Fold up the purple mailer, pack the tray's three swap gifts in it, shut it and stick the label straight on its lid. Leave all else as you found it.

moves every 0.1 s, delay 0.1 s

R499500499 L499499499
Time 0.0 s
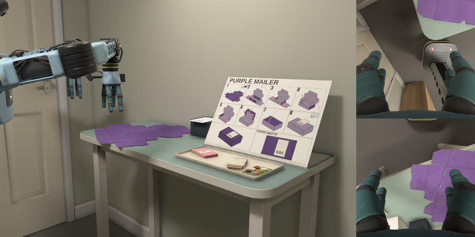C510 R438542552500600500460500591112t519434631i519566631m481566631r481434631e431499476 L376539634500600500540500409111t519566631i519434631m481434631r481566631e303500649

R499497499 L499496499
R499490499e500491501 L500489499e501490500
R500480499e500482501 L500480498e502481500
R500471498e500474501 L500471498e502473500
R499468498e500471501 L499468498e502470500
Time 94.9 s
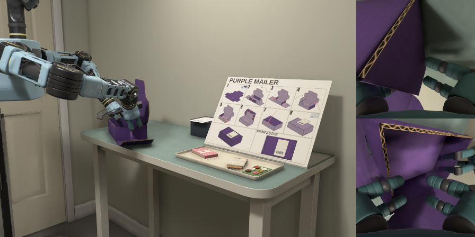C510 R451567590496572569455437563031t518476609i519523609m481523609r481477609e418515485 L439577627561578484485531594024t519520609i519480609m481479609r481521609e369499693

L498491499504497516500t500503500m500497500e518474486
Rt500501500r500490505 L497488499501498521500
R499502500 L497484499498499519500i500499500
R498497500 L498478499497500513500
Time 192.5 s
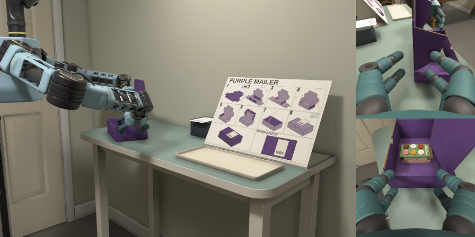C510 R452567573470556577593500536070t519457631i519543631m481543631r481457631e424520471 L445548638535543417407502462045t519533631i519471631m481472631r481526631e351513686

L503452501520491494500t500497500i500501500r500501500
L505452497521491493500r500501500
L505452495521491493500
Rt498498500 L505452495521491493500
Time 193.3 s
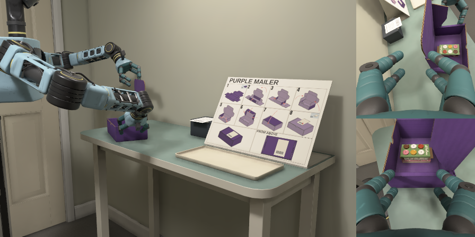C510 R452567573470556577593500537070t519457631i519543631m481543631r481457631e424520471 L447520639555566450418533454040t519528631i519472631m481472631r481528631e346500689

L509473485521491493500
L510480482522491493500
L510485480522491492500
Rt498498500 L511489478522491492500
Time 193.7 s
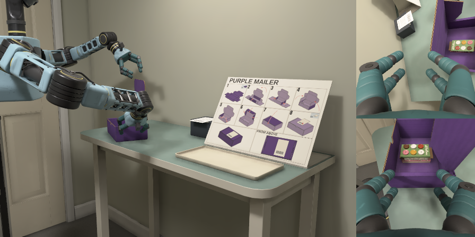C510 R452567573470556577593500536070t519457631i519543631m481543631r481457631e424519472 L450510636564571472425550456040t519528631i519472631m481472631r481528631e352494687

L511492477521490492500
L512495476521490493500e538484482
L512496475521490493500
L512497475521491493500
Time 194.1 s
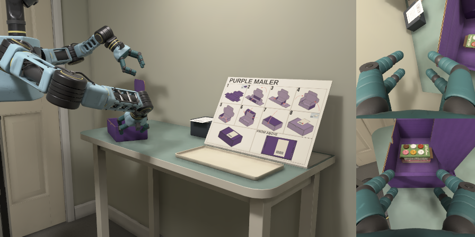C510 R452567573470556577593500536070t519457631i519543631m481543631r481457631e424520471 L454507629572569499435567463040t519528631i519472631m481472631r481528631e366489682

L512498473521491493500
L513499470521491493500
Ri500504500 L514500467519492493500
L515502464514494495500
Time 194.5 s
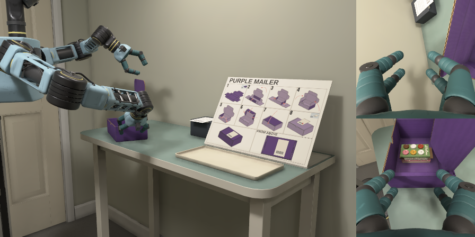C510 R452567573470556577593500536070t519457631i519543631m481543631r481457631e424520471 L458507622576563519443577473040t519528631i519472631m481472631r481528631e376485675

L514504465e531492466
L512505469504499498500
L509505477
L505503486
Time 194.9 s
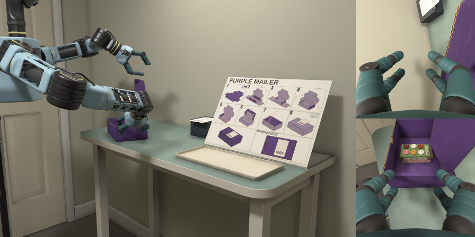C510 R452567573470556577593500536070t519457631i519543631m481543631r481457631e424520471 L462507611577556530447583480040t519528631i519472631m481472631r481528631e387482663

hold
hold
hold
hold
hold
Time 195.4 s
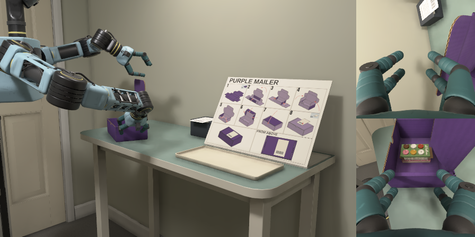C510 R452567573470556577593500536070t519457631i519543631m481543631r481457631e424520471 L464508607577556530448583480040t519528631i519472631m481472631r481528631e390482660

Rt497498500 L500500501
L500500502
Ri500504501
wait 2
L503507502500500499500
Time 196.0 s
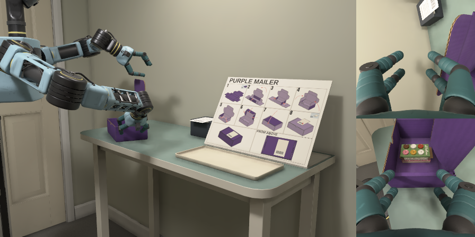C510 R452567573470556578593500536070t518457631i519543631m481543631r481457631e424520471 L464508608578556530448583480040t519528631i519472631m481472631r481528631e389482660

Ri500504500 L505513502501500497500
L504515502
L500511500
L494507498501500498500
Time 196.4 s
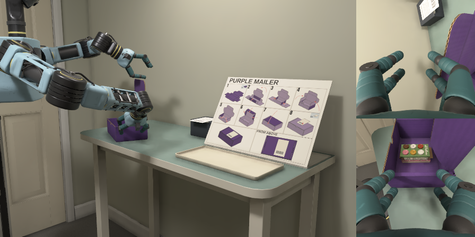C510 R452567573470556578593500536070t518457631i519543631m481543631r481457631e424520471 L465511608579554531450584481040t519528631i519472631m481472631r481528631e390484661

L489504497501500497500
L485504495502500496500
Rt498498501 L482505494502500494500
L478506492503500491500t500503500e501499498
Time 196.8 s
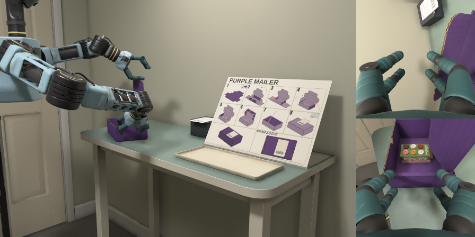C510 R452567573470556578593500536070t518457631i519543631m481543631r481457631e424520471 L461512607581550531453586482038t519526631i519472631m481472631r481526631e390485661

L476507491504500490500r500503500
L474510490505500489500t500505501r500505501
Rt498497500 L474513490505500489500t500506501r500506501
L475517491505500488500t500507501r500507501
